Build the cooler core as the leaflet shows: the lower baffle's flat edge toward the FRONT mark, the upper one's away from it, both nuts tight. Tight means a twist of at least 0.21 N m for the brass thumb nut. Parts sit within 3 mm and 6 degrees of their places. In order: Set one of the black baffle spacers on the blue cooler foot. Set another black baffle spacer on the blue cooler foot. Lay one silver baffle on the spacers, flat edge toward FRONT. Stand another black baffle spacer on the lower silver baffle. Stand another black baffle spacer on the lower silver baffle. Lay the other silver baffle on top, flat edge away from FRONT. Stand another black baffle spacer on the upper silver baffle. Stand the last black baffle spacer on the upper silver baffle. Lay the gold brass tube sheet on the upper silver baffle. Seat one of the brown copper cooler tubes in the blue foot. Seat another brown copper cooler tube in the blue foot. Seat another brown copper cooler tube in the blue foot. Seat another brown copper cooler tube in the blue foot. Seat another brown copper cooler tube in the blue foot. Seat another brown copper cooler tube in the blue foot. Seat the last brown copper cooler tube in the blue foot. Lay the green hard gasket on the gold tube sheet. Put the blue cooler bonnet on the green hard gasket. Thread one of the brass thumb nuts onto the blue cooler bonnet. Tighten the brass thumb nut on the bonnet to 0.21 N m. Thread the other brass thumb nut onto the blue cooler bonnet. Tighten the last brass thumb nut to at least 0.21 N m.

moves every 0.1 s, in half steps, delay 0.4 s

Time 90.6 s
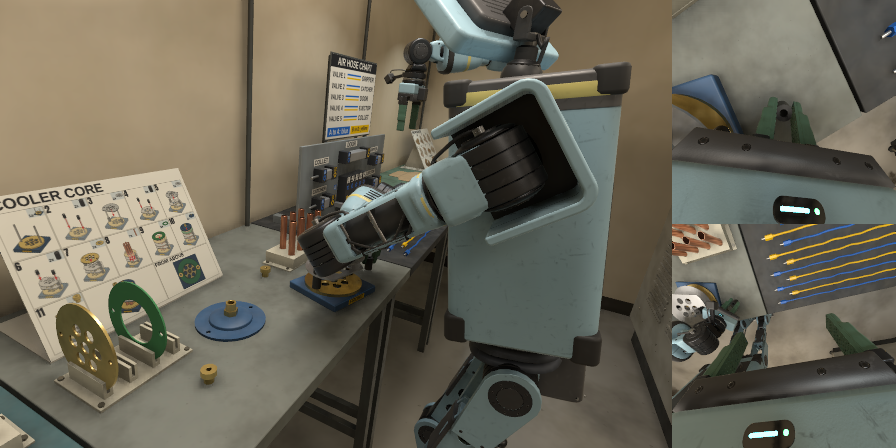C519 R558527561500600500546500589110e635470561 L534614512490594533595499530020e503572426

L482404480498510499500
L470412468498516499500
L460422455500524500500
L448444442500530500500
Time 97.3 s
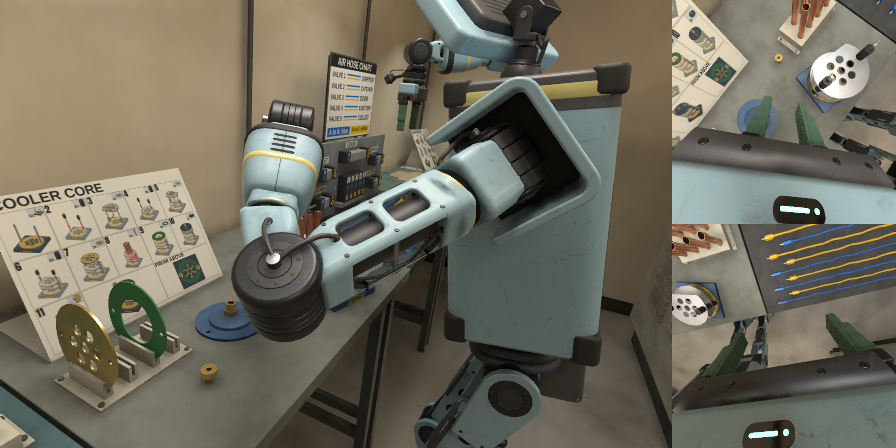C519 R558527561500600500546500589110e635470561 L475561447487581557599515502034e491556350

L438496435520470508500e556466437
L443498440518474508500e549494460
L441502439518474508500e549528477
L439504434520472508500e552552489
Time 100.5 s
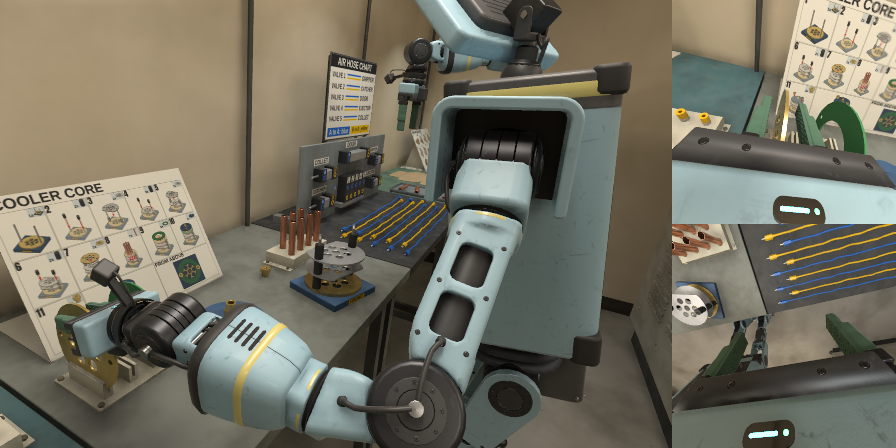C519 R558527561500600500546500589110e635470561 L407591384414526545546500589034e527580335

L500486500
L501466498
L509432495500500500500
L522412488
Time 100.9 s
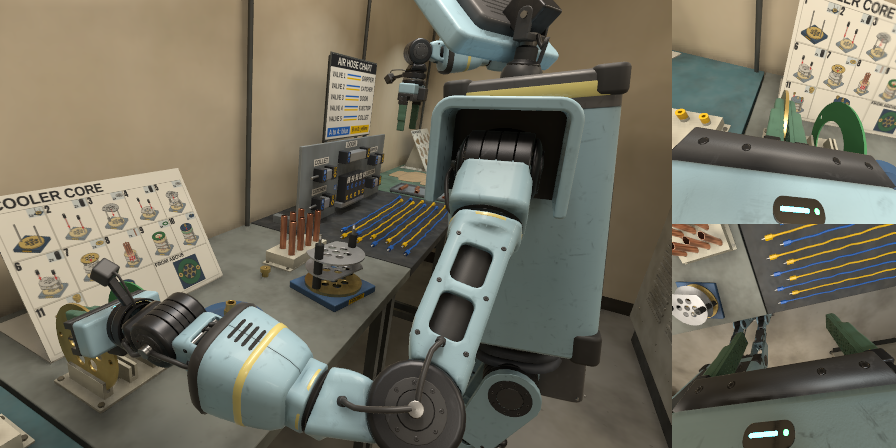C519 R558527561500600500546500589110e635470561 L407591384414525545546500589003e527580335

L550422473e536488470
L575444460e566490460
L593462454501502503500e587490458
L597470458504504502500
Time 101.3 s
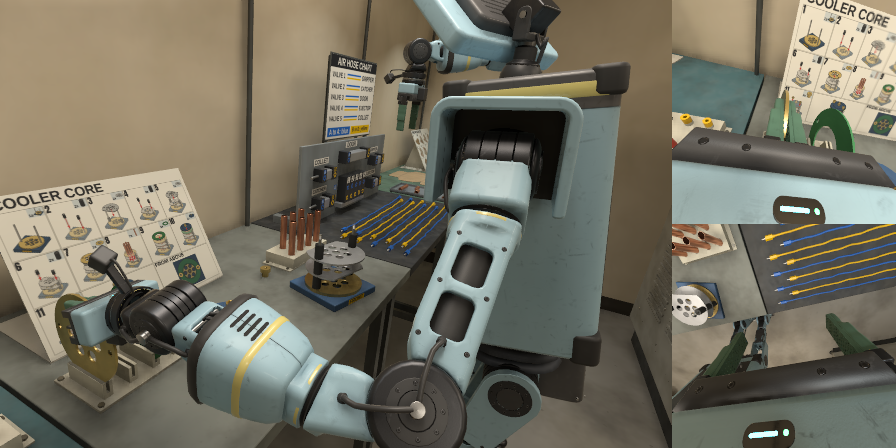C519 R557527561500600500546500589110e635470561 L408584384415526545546500589003e527579334

L599476480508510497500
L597478505513518495500
L579484535517524490500
L559490557521528487500
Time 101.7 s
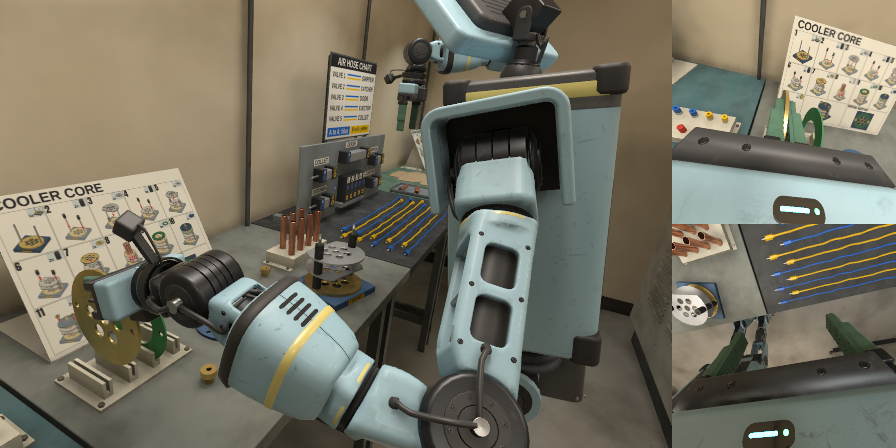C519 R557527561500600500546500589110e635470561 L423571376415526545547500588003e539577326

L543494570521528487500
L537498574519528484500
L536498575518530483500
L534496575516530483500
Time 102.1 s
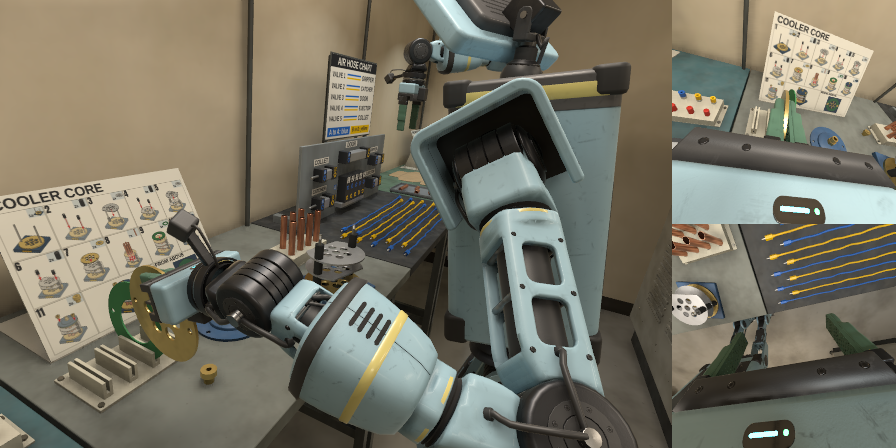C519 R558527561500600500546500589110e635470561 L443568377422527557557490582003e555572319

L534498575517528481500
L535498573515528480500
L535496573513528479500
L536496571514530477500
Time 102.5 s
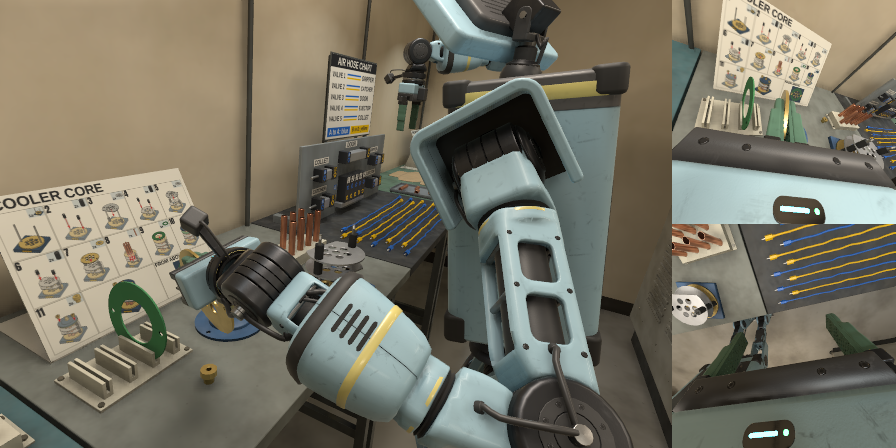C519 R557527561500600500546500589110e635470561 L451567392440525576570472565003e552571319

L536498571514530477500
L536498571512528477500
L536496571508528475500e446494515
L536496569508528475500e442494519
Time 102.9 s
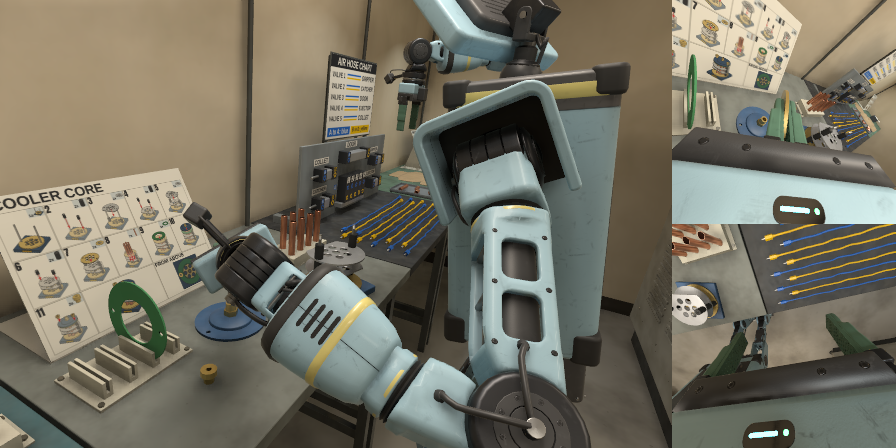C519 R558527561500600500546500589110e635470561 L458567408461524589577455546003e544572320

L535498568505528476500
L535500566504528476500
L535494568504528474500
L536498569504530474500
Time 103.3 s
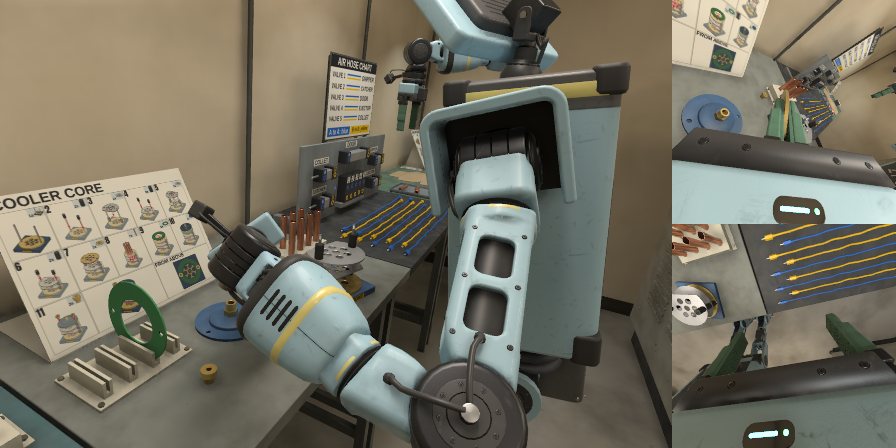C519 R558527561500600500546500589110e635470561 L466567424485521597575439525003e533572324

L535498566502528475500
L535498566500528474500
L536500565497528475500
L535500566497528475500
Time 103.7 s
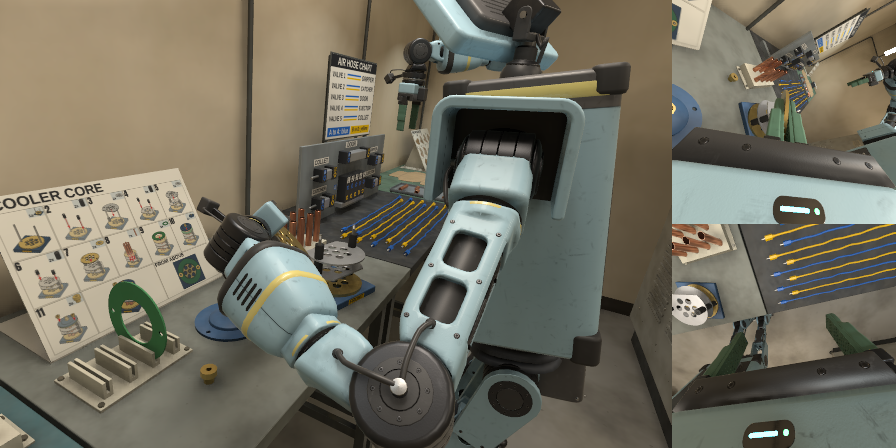C519 R558527561500600500546500589110e635470561 L474566439510518598566425507003e521573331

L534500564495528474500
L534500564494528474500
L534502564493528475500
L534504564491528475500
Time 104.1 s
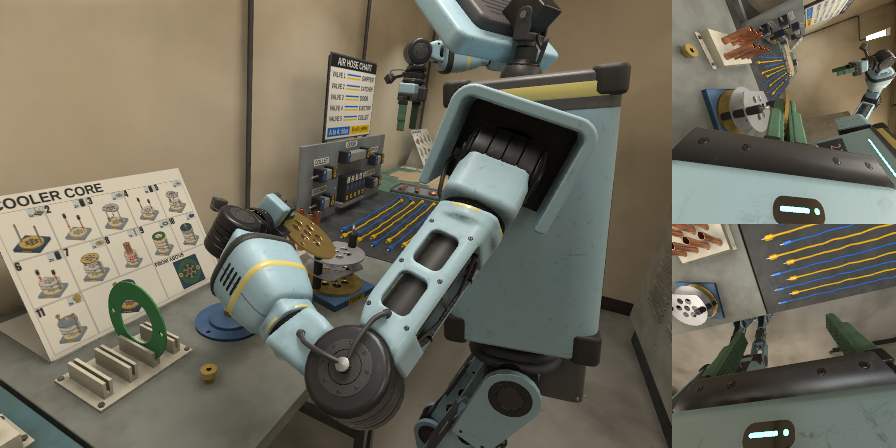C519 R558527561500600500546500589110e635470561 L482567454534514593551414494003e511578345

L532506563490528476500
L532510563488528478500
L532514563488526478500
L532518563486526477500e486492587
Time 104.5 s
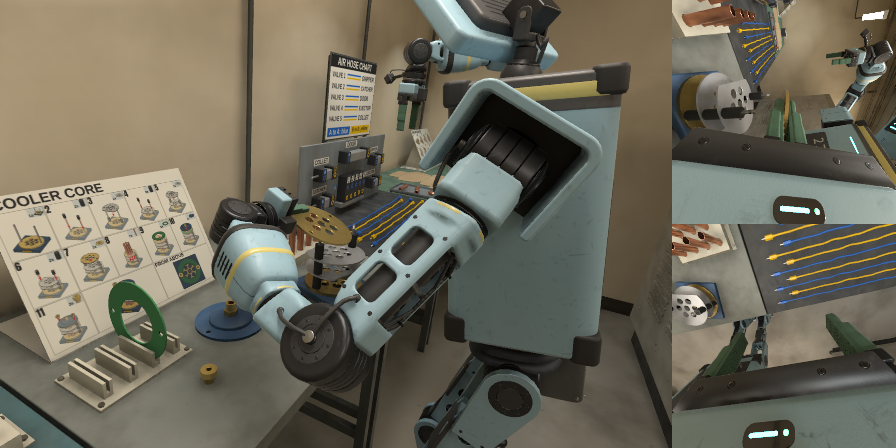C519 R558527561500600500546500589110e635470561 L489567468556509583533406488003e503581362

L531528560485526479500e490488587
L527534555485524483500
L520536536490516487500
L508532516496506494500
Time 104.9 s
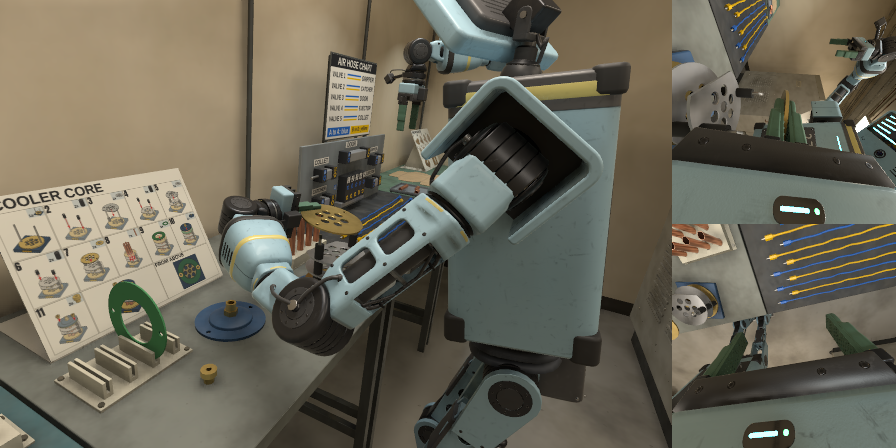C519 R558527561500600500546500589110e635470561 L496570482573504568514401491003e499581381

L503518503
L503504499498500499500
hold
hold
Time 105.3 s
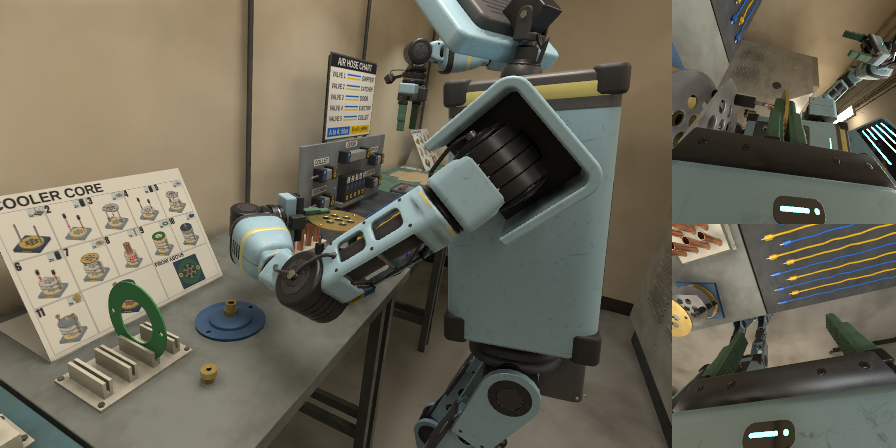C519 R558527561500600500546500589110e635470561 L502577493584500554501400499003e498579398

L498502499498502495500
L498506499496502494500
L500506500
L500508500
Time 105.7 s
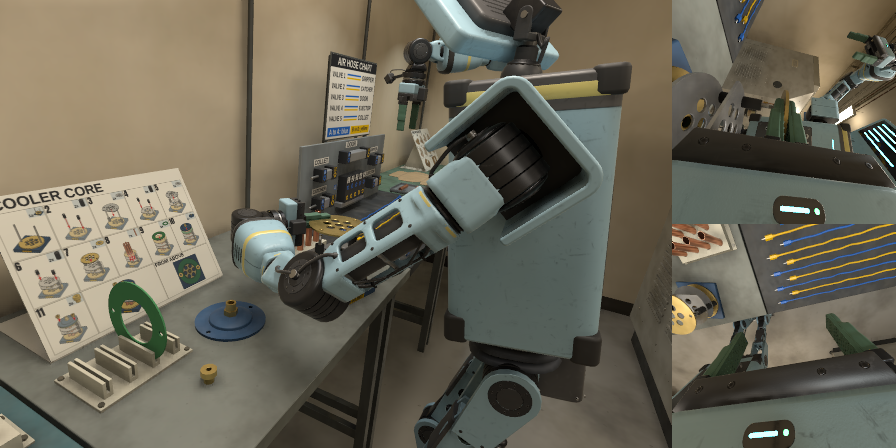C519 R558527561500600500546500589110e635470561 L502580493584500554501400499003e498580399

L500512500
L503512499
L503508499
L500504500
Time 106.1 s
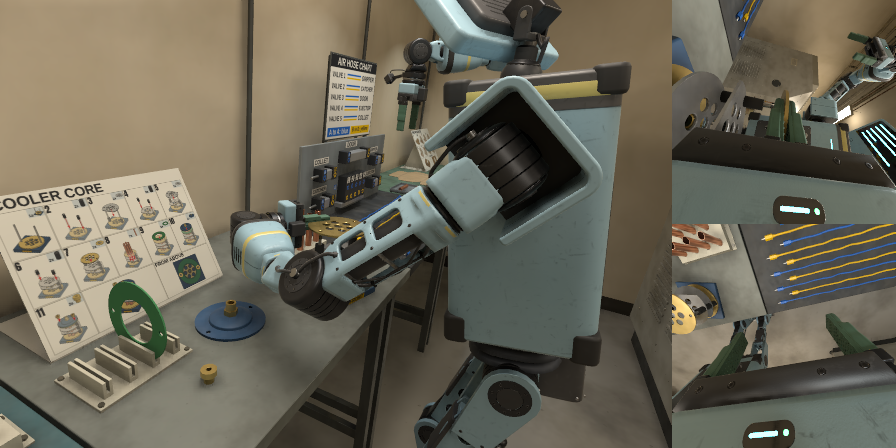C519 R558527561500600500546500589110e635470561 L502581493585499553499400501003e499580400

hold
hold
L501510498
L501520498
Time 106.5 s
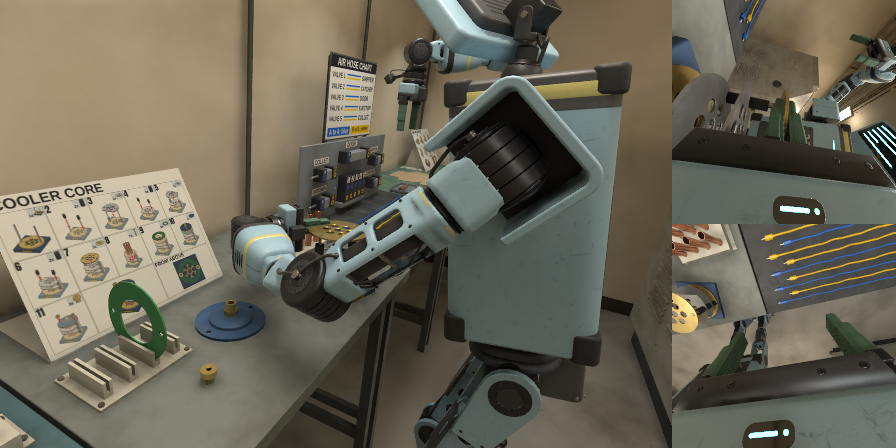C519 R558527561500600500546500589110e635470561 L502584493585499553499400501003e499580400

L500520500499500497500
L500514500
hold
hold
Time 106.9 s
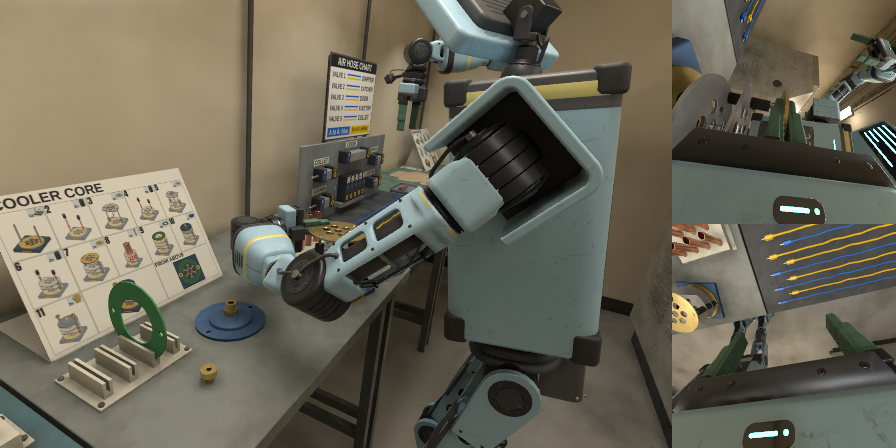C519 R558527561500600500546500589110e635470561 L502584493585499553499400500003e499580401

hold
L500500500500500500527
hold
hold
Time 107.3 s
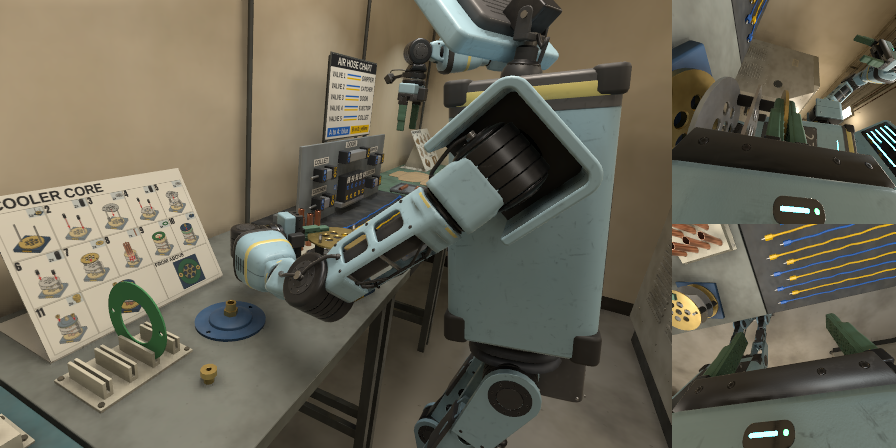C519 R558527561500600500546500589110e635470561 L502588493585499553498400500003e500581401

hold
L493502501
L479500504
L457494510499500502500
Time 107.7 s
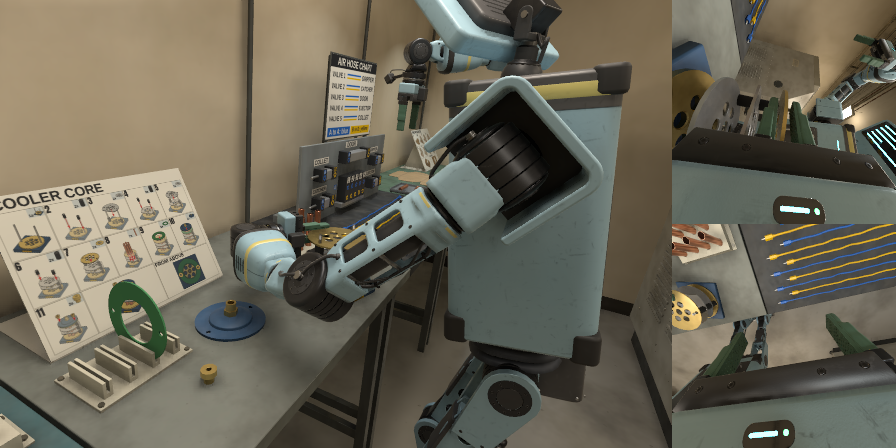C519 R558527561500600500546500589110e635470561 L502588493585499553499400500025e500581401

L434488518500500506500
L431472521501500513500
L450444521500502526500
L474428515499502534500
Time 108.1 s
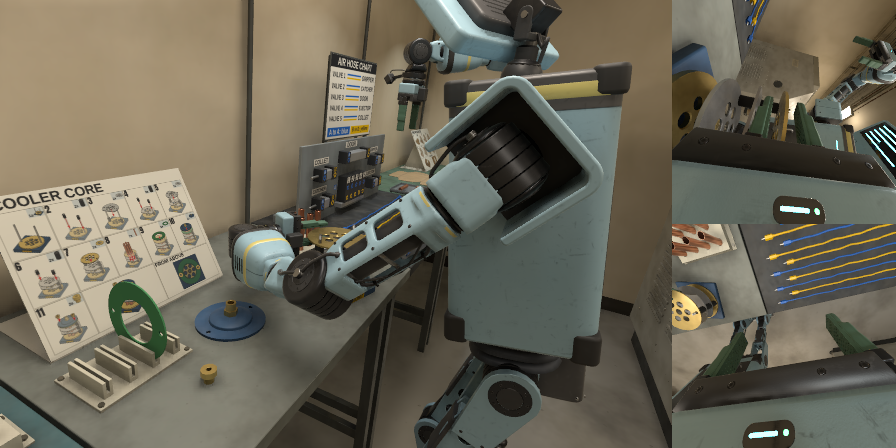C519 R558527561500600500546500589110e635470561 L500588494585499553498400500030e500580403

L487432510500502537500e466458482
L494450508500502537500
L495464511500500537500
L495476511500500537500
